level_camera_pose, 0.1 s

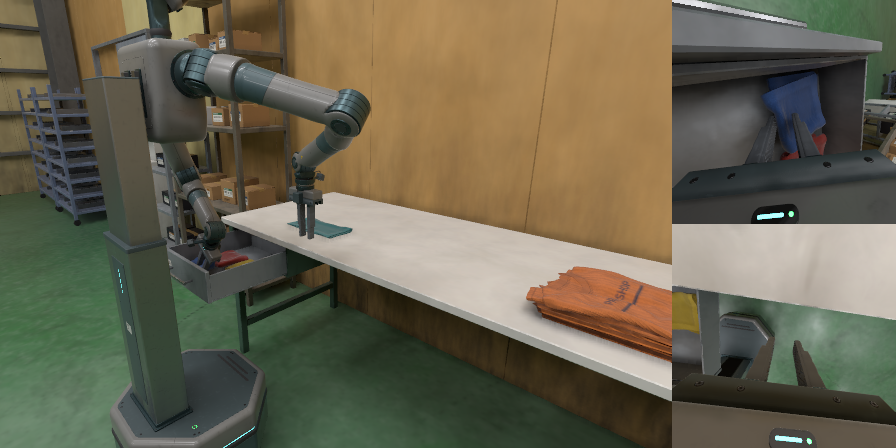R -108 453 1344, 0 100 0, 70 0 -71, 34. L -588 685 1589, -43 79 44, -55 -62 56, 30. Base. Camera 1356, 0 30 96, 100 1 0
R473613586500600500570500429034 L353671647457579544445438556030 B500500500

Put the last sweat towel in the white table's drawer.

L354670646457579544445439556030
